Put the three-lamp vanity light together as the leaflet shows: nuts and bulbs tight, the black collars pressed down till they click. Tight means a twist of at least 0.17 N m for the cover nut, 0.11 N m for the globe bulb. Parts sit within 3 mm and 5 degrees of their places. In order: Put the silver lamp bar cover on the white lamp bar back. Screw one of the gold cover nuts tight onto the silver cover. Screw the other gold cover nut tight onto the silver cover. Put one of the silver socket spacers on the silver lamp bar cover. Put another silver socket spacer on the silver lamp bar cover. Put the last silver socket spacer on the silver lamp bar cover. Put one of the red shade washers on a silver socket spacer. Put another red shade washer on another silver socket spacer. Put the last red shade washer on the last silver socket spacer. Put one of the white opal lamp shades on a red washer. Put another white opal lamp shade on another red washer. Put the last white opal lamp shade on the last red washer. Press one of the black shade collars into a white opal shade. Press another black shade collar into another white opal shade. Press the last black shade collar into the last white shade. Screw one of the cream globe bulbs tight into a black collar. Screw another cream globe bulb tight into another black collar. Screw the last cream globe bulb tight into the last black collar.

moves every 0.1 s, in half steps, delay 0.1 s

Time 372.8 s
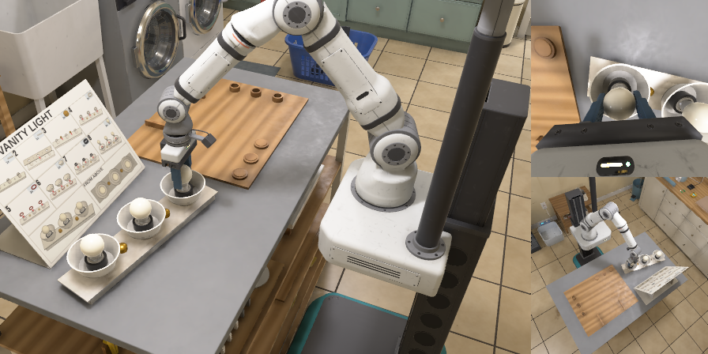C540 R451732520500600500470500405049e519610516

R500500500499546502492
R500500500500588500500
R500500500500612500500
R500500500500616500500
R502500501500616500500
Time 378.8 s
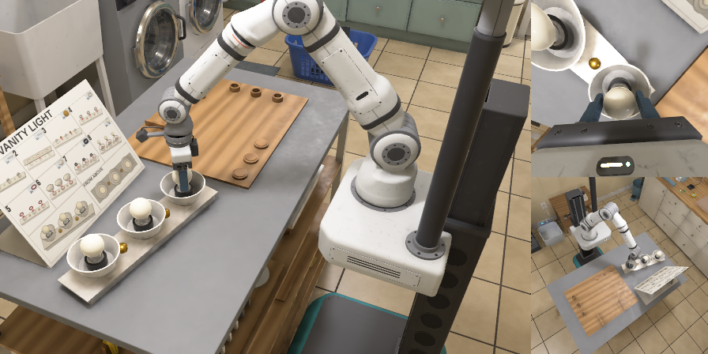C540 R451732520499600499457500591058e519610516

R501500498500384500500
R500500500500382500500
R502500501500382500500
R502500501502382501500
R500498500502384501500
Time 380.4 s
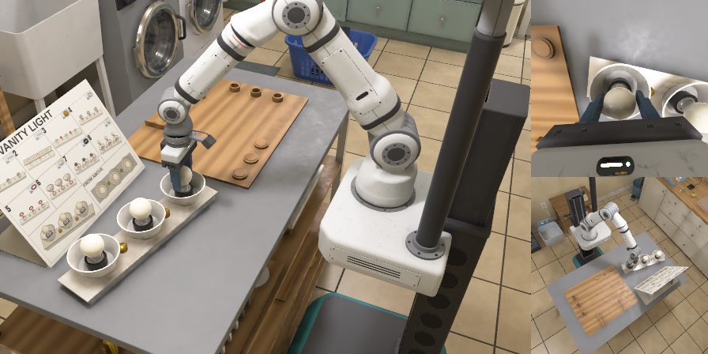C540 R451732520500600499469499405058e519610516

hold
hold
R500500500
hold
R500500500500508500493
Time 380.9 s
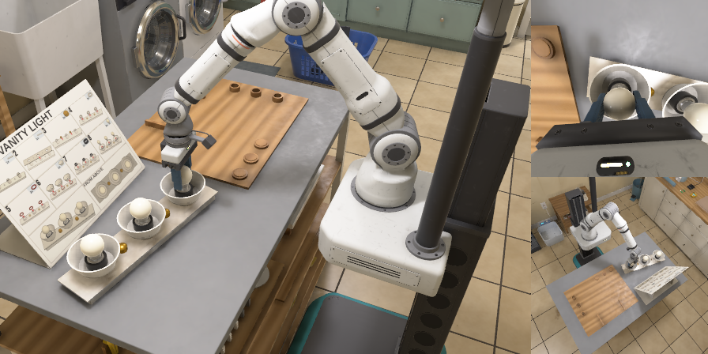C540 R451732520500600499469499405048e519610516

R500500500500546500504
R500500500500588500500
R500500500500612500500
R500500500500618500500
R502500501500618500500
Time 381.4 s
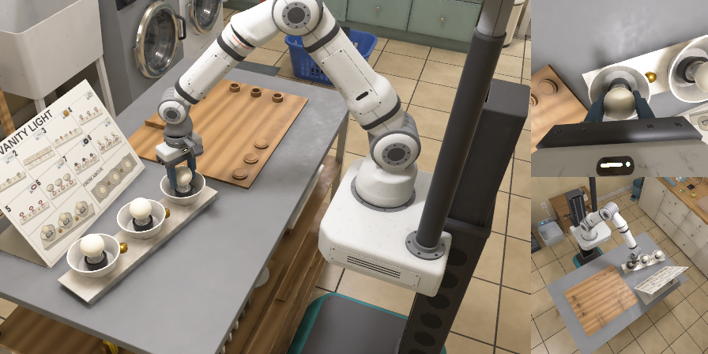C540 R451733520500600499409499458048e519610516

R502500501500618500500
R502500501500618500500
R502500501500618500500
R502500501500616500500
R502500501500616500500
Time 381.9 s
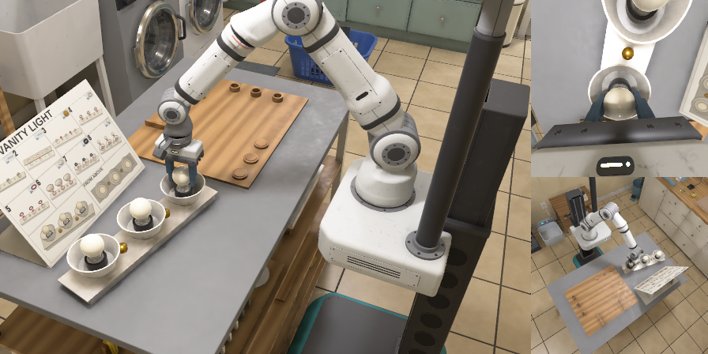C540 R451733520499600500412500548048e519610516

R502500501500618500500
R502500501500618500500
R502500501500618500500
R504500500500616500500
R503500499500616500500
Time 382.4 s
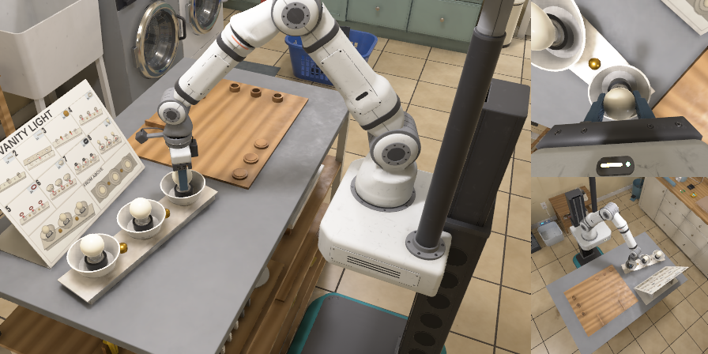C540 R451733520499600500506500600048e518611516

R503500499500618500500
R503500499500618500500
R503500499500618500500
R503500499500618500500
R503500499500618500500
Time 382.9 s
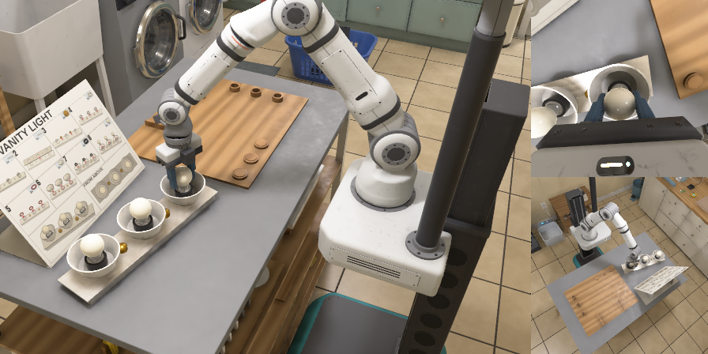C540 R451733520500600500584500554048e518611516

R503500499500616500500
R503500499500616500500
R503500499500618500500
R501500498499618502500
R501500498499618502500
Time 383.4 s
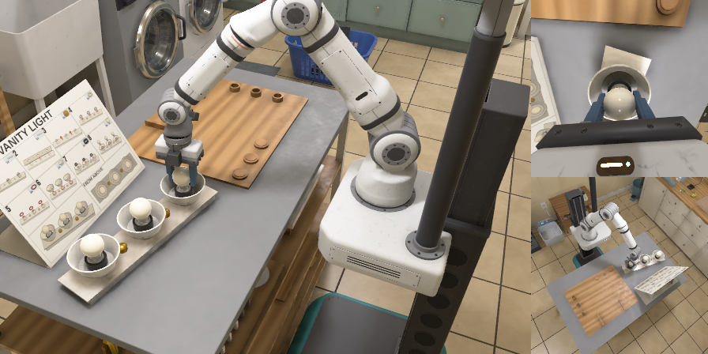C540 R451733520500600500589500455048e518611516

R501500498500618500500
R501500498500618500500
R501500498500608500500
R501500498500570500500
R500498500500530500510
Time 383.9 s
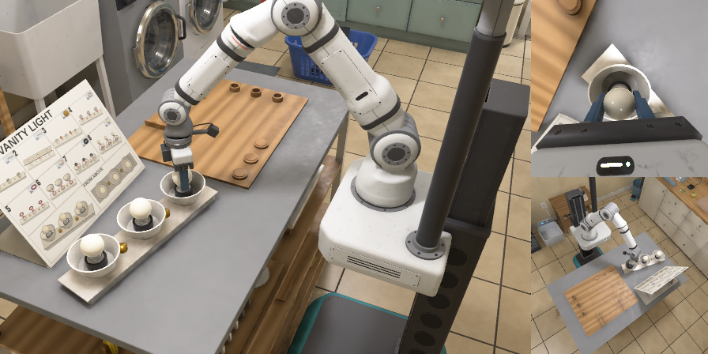C540 R451733520500600500519500402048e518611516

hold
hold
hold
R500500500500492500500
R500500500500458500500
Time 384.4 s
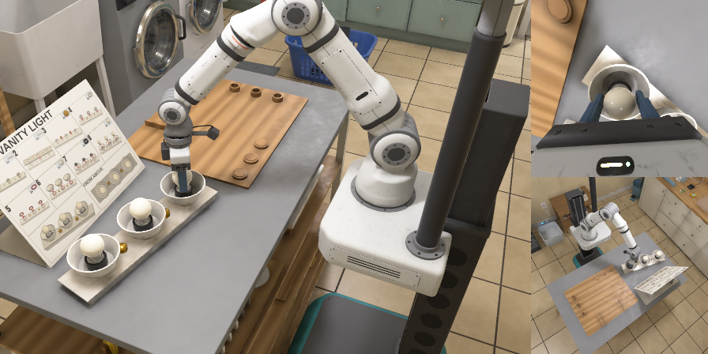C540 R451733520500600500521500402058e518611516

R500500500500420500500
R500500500500398500500
R501500498500394500500
R501500498500394500500
R502500501500394500500
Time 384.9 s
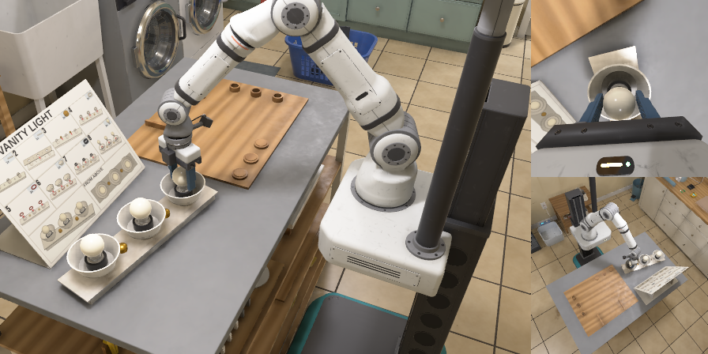C540 R451733520500600500589500454058e518611516

R502500501500394500500
R500500500500394500500
R500498500500392500500
R500498500500392500500
R500500500500394500500
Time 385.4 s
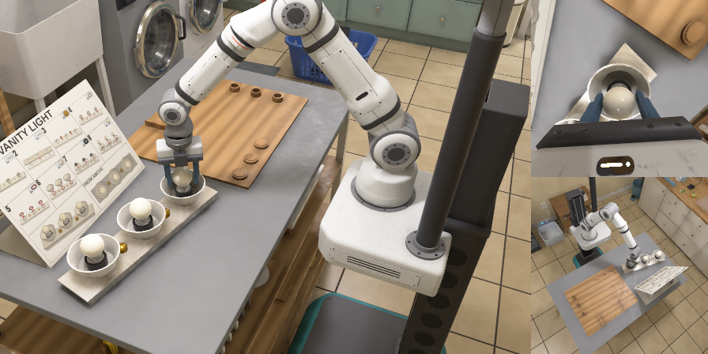C540 R451733520500600500593501537058e518611516

R500500500500402500500
R500500500500436500500
R500498500500474500500
hold
R500500500
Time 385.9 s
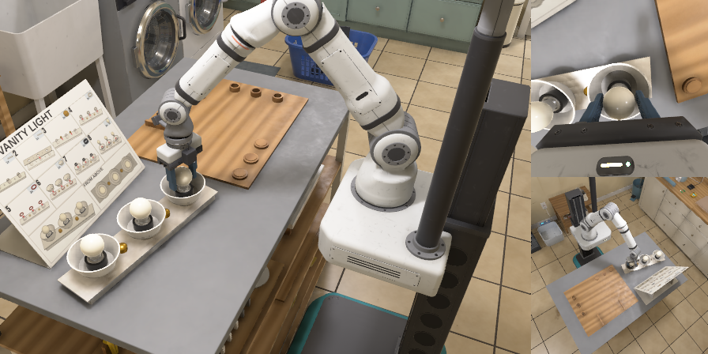C540 R451733520499600500566501575058e518611516

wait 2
R502500501500500500495
hold
R500500500
R500500500500500500495
hold
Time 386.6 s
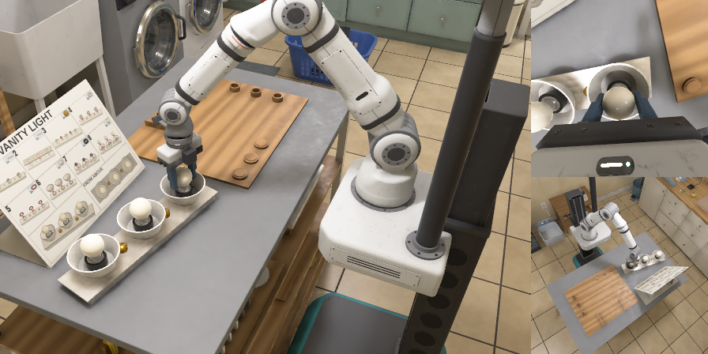C540 R451733520499600500566501575051e518611516

R502500501500500500495
hold
R502500501500500500495
R502500501500506500500
R502500501500538500500
R502500501500572500500
R502500501500592500500
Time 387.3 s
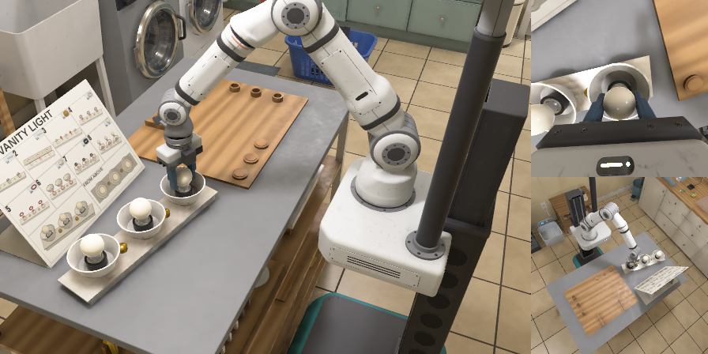C540 R451733520499600500577501563050e518611516

R502500501500598500500
R502500501500598500500
R502500501500596500500
R502500501500584500500
R502500501500570500500
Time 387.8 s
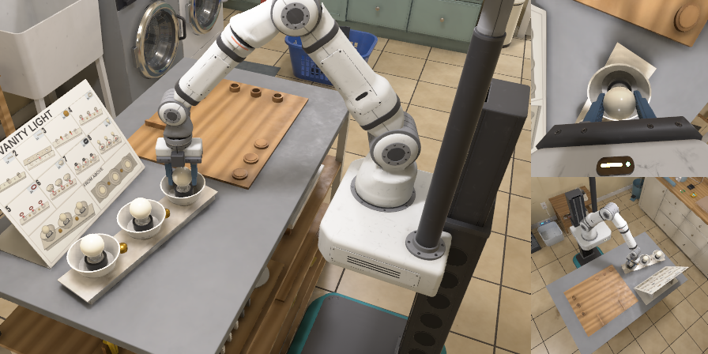C540 R451733520499600500599500485050e518611516

R502500501500562500500
R502500501500558500500
R504500502500540500500
hold
hold
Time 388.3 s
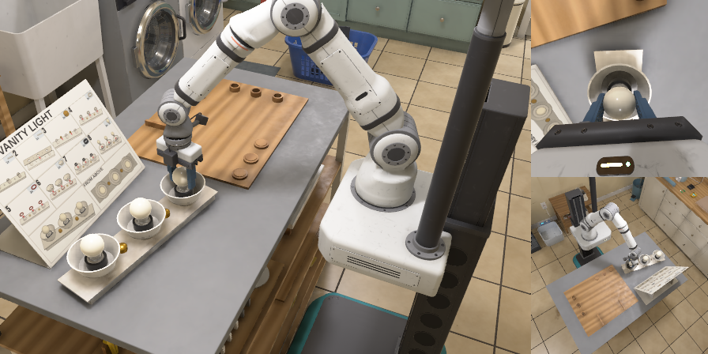C540 R451734520500600500583500444050e518611516

hold
R502498501500500500500
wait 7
R500500500500500500512
hold
hold
hold
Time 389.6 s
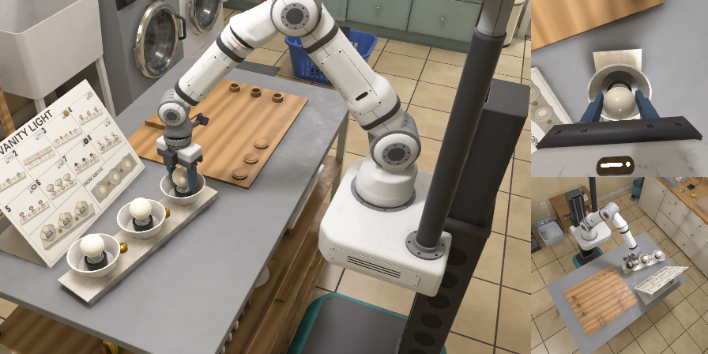C540 R451734520500600500583500444062e518611516

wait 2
R502486501
R502468501500502500500
R502446501
R502430501
R500420500
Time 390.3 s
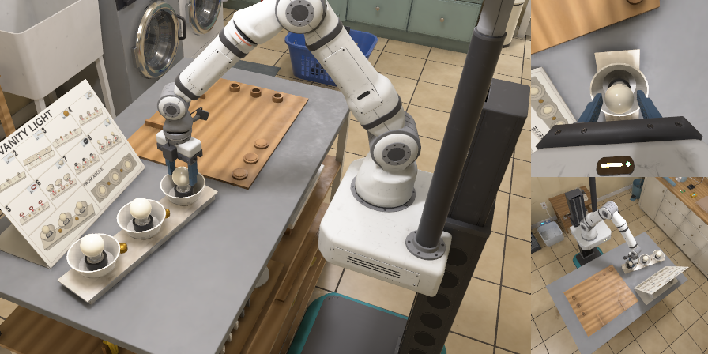C540 R451726520500600500582500443062e523607516

R503418499
R514428493
R530444488
R555460477
R574472468
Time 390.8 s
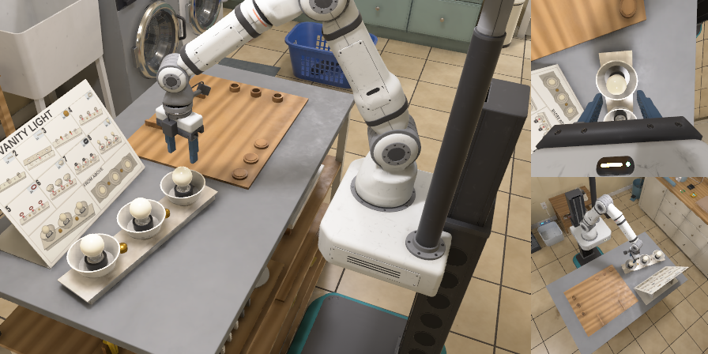C540 R457708517499600500583500444062e536600514

R580484466
R573492470
R557498478
R539498483
R520500490
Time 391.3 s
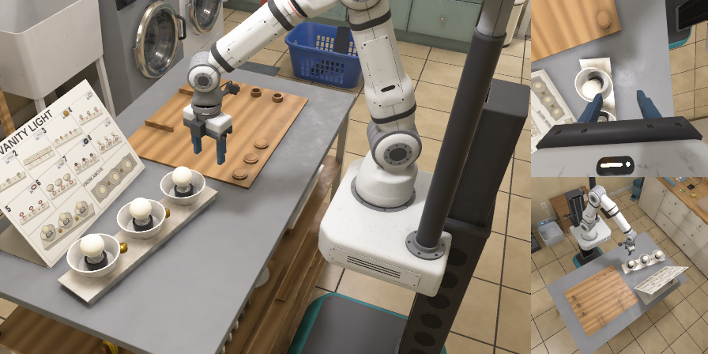C540 R474706510499600500583500444062e550594512

hold
hold
hold
hold
hold
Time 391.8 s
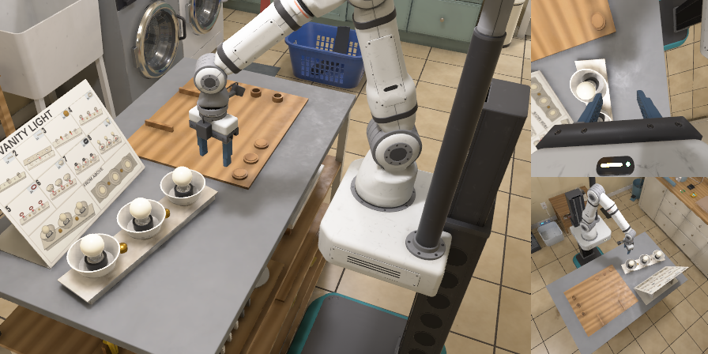C540 R474706510500600500583500444062e550594511

hold
hold
hold
hold
hold
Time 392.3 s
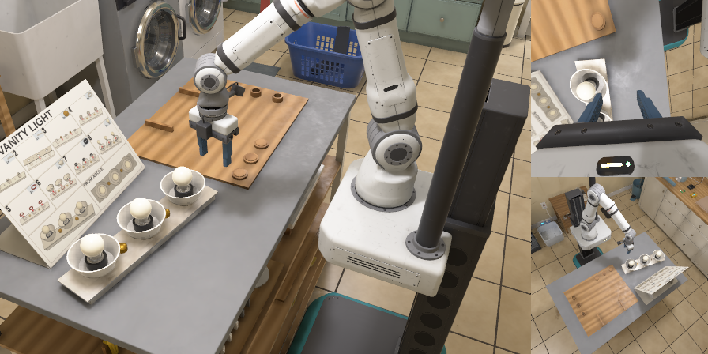C540 R474706510500600500583500444062e550594511

hold
hold
hold
hold
hold
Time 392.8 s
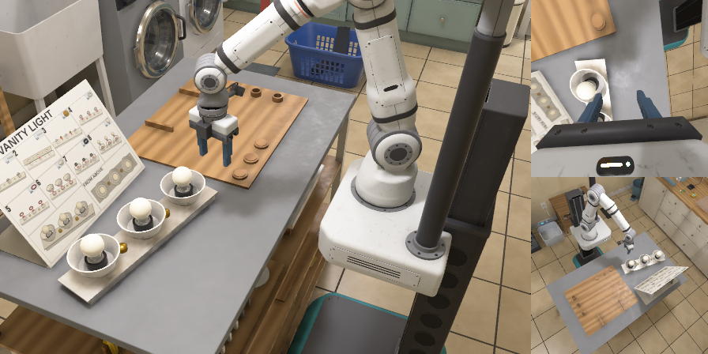C540 R474706510500600500583500444062e550594511

done
